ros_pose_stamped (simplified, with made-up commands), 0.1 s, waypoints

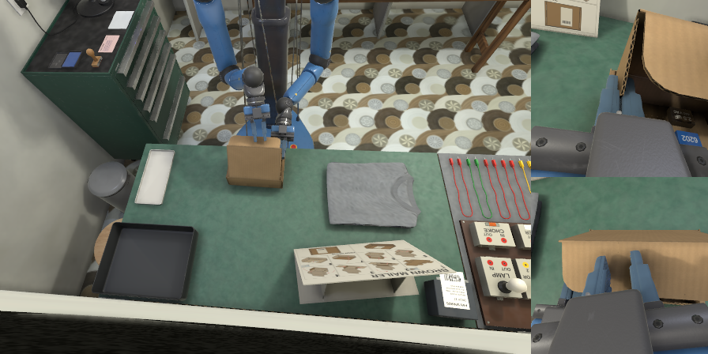R 514 20 202, 73 15 -67, 21 -98 0, 26. L 535 103 116, 98 2 -19, 2 -100 2, 6. Base. Camera 1107 158 1088, -43 -10 -90, -11 99 -6
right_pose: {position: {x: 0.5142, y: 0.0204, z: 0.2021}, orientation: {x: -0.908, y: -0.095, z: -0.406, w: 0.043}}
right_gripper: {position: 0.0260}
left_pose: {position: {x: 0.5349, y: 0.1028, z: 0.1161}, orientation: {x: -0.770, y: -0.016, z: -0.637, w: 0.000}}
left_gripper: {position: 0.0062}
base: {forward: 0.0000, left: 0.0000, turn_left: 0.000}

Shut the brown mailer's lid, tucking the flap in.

right_pose: {position: {x: 0.5148, y: 0.0202, z: 0.2019}, orientation: {x: -0.908, y: -0.095, z: -0.406, w: 0.043}}
right_gripper: {position: 0.0262}
left_pose: {position: {x: 0.5356, y: 0.1032, z: 0.1159}, orientation: {x: -0.773, y: -0.018, z: -0.634, w: 0.002}}
left_gripper: {position: 0.0462}
base: {forward: 0.0005, left: 0.0000, turn_left: 0.000}
